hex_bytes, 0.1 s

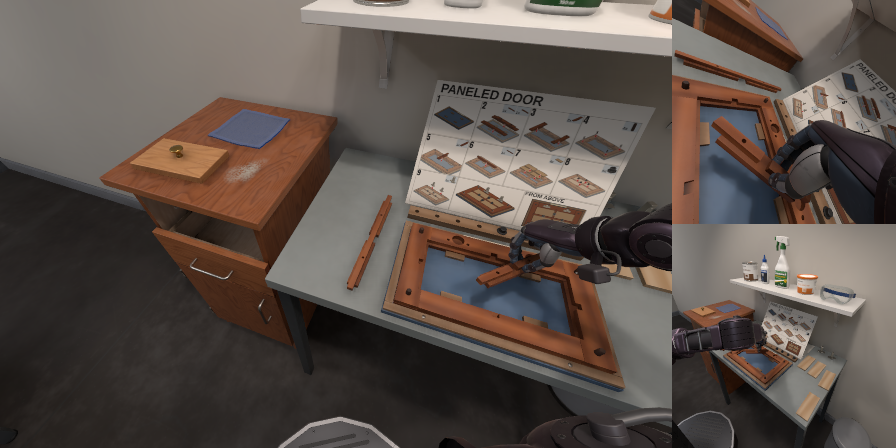R 334 413 280, 0 100 0, -35 0 94, 8, tips 13 27 104, 20 47 105, 6 48 105, -8 36 47, -18 35 43. Base. Camera 515, 0 74 67, 100 0 0

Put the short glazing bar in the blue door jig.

80280D81D7F9806757FFF800800800800800800800800800800800800800800800800800800
